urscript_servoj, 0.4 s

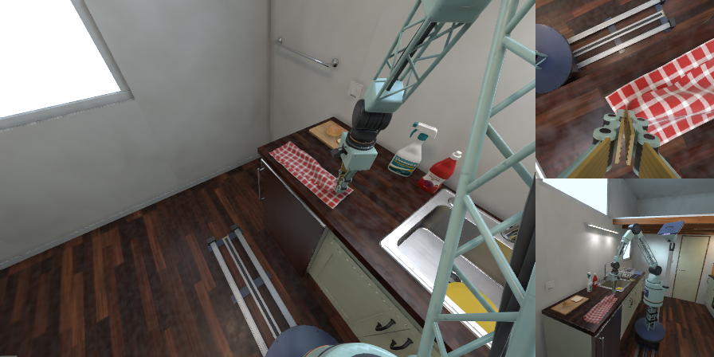R joints -11 34 123 -1 22 -98, 647 115 263, 1 -1 -100, 94 34 0, 2. Torso joints 220. Base. Head 19 48. Camera 54 235 907, 63 21 -75, 32 -95 0
servoj([-0.1885, 0.6014, 2.1469, -0.0203, 0.3896, -1.7157])
rq_move(252)
set_torso([0.220])
set_base([0.000, 0.000, 0.0000])
set_head([0.3294, 0.8444])

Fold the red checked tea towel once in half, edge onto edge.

servoj([-0.1934, 0.6470, 2.2028, -0.0107, 0.2876, -1.6888])
rq_move(255)
set_base([0.000, 0.000, -0.0001])
